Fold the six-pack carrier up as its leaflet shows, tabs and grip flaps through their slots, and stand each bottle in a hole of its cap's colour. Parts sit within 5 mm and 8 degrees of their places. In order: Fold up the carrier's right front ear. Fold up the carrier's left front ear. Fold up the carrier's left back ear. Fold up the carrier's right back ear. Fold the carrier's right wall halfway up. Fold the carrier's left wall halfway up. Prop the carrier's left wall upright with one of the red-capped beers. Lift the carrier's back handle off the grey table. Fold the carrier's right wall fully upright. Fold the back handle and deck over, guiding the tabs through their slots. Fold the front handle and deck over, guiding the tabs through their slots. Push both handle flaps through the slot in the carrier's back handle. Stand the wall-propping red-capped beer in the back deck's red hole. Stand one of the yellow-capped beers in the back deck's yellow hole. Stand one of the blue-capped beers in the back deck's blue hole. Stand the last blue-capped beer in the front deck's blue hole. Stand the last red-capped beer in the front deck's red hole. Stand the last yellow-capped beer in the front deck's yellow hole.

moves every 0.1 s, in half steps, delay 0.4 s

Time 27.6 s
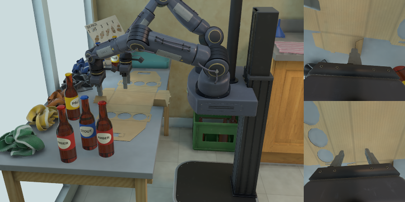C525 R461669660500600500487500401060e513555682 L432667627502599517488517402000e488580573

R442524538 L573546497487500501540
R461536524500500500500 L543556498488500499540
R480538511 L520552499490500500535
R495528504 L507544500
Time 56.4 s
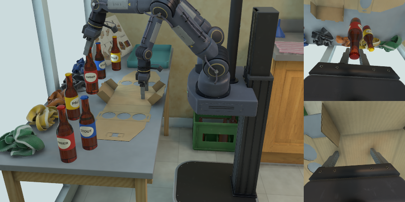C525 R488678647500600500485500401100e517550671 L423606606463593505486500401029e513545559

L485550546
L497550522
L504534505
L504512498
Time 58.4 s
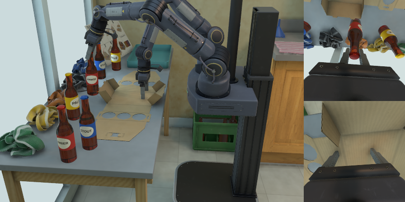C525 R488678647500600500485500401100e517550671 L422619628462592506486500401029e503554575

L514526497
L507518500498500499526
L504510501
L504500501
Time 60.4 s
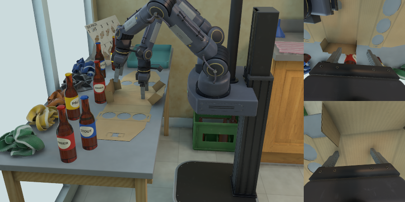C525 R488678647500600500485500401100e516550671 L458646619482598503486500401087e510546565

L513576492496500488500
L507556497498500492500
L503540499501500496500
R500498500 L500530500
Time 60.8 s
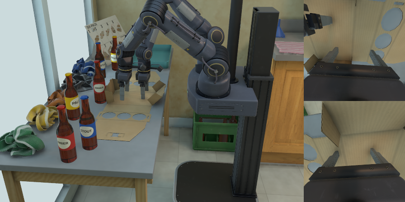C525 R488678647500600500485500401100e517550671 L465667614494600501486500401100e503555565

R500492500 L500516500
R501486506500500500467
R497472525
R494460551500500500460
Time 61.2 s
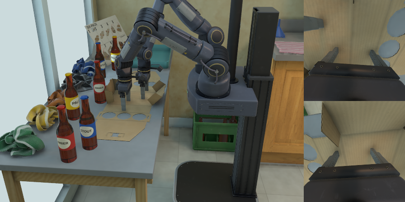C525 R488678647500600500485500401100e517550671 L466678614500600500486500401100e496564567

R492462578500500500460
R494472596500500500460
R498486605500500500460
R499494611500500500460
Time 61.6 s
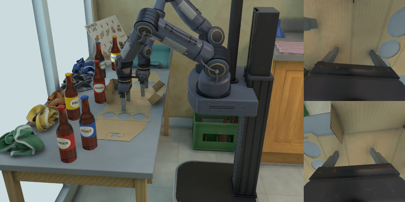C525 R488674651500600500485500401098e518548674 L466678614500600500486500401100e496564567

R499500607500500500460
R500500609502500501460
R499498607502500501470
R500498609
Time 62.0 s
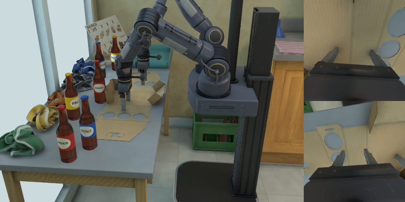C525 R487669668500600500485500401059e524544689 L466678614500600500486500401100e496564567

R499500607
R500500609500498500500
R500500609
R499500607
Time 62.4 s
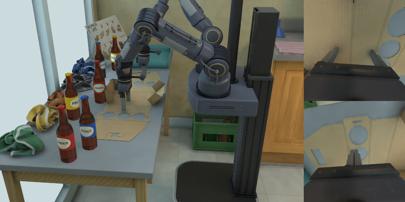C525 R486669694500600500485500401000e528545702 L466678614500600500486500401100e496564567

R500500605
R500500605
R500508598
R500520585
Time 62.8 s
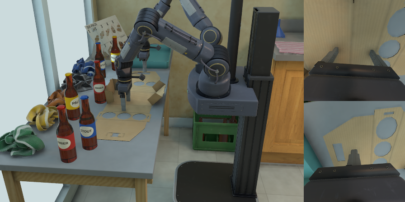C525 R486670717500600499486499401000e533547714 L466678614500600500486500401100e496564567

R499532560
R499538529
R500530510
R501518503
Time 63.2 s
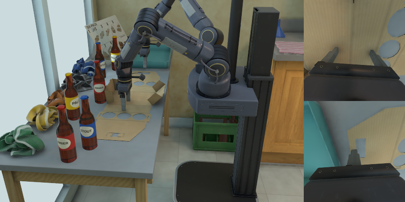C525 R486671738500600499486499401000e536552724 L466678614500600500486500401100e496564567

R500510500
R501506498
hold
R501504498
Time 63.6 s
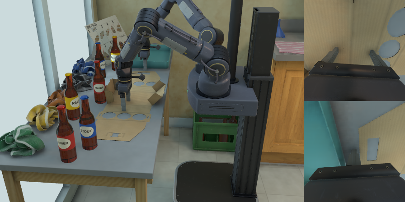C525 R486678745500600499486499401000e534558728 L466678614500600500486500401100e496564567

hold
hold
R500502493
R499502487
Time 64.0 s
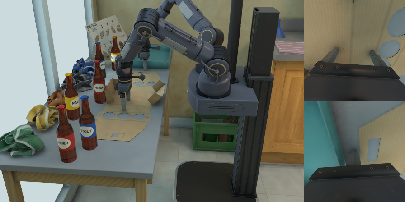C525 R486679745500600500486500401000e533559729 L466678614500600500486500401100e496564567

R499502480
R499500480
R500496486
R498488492
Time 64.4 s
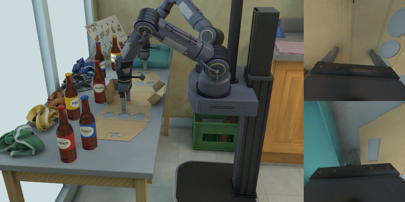C525 R486679745500600500486500401000e533559728 L466678614500600500486500401100e496564567

R499458487489500502500
R496430481479500502500
R497414469471500504500 L502514501
R495414458468500504500
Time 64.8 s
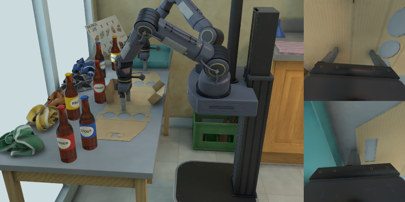C525 R486678743500600500486500401000e533558727 L466678614500600500486500401100e496564567

R494420449464498507500e546486517
R492428441459498506500
R492442438458500505500
R493452444459500506540
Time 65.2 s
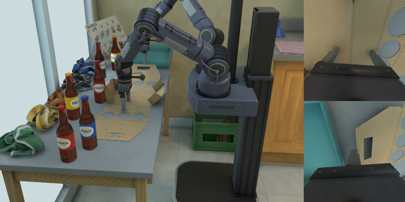C525 R486664740498599486486486402000e540554729 L465678614500600500486500401100e496564567

R498462479462500505540
R502478518468500504540
R505514538478500504540
R507552536489500502540
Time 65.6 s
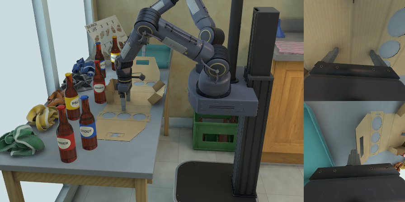C525 R484650731495592460487460409000e548551732 L465678614500600500486500401100e496564567

R506574533494500501500
R506570531
R505546521497500501500
hold
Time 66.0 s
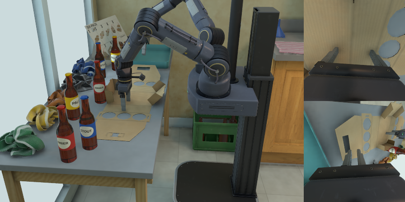C525 R485650734492582444489443419023e549557737 L465678614500600500486500401100e496564567

hold
hold
hold
hold
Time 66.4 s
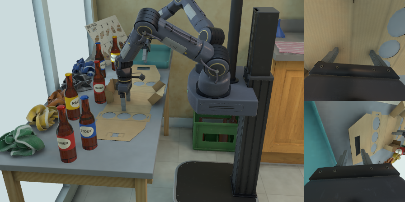C525 R486662739492580441489441420042e546568743 L465678614500600500486500401100e496564567

R501498496
hold
hold
R501498498
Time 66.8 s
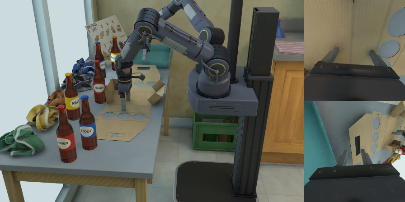C525 R486661739492581441489441420042e546568743 L465678614500600500486500401100e496564567

hold
hold
R497526476
R493548454497500501500
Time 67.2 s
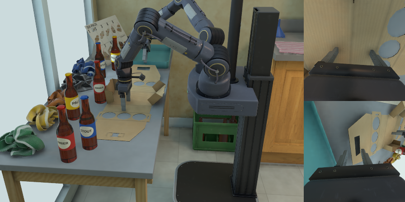C525 R486661739492581441489441420042e546568743 L465678614500600500486500401100e496564567

R493520454492500502500
R496470471488500504500
R499444477486502503500
R500438476486500503482
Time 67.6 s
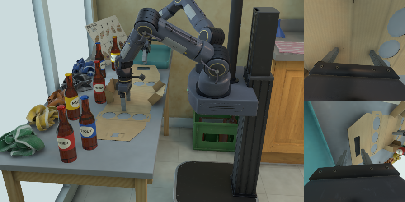C525 R485665736492580441489441420042e546568743 L465678614500600500486500401100e496564567

R498420472482500502500
R497410473479500502500
R498436482
R500474493494500501500
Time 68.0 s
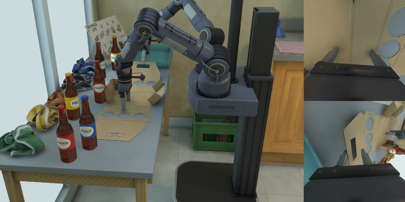C525 R484660729491575434490434426042e546568743 L465678614500600500486500401100e496564567

hold
R501500498500500500476
R501500498500500500500
hold
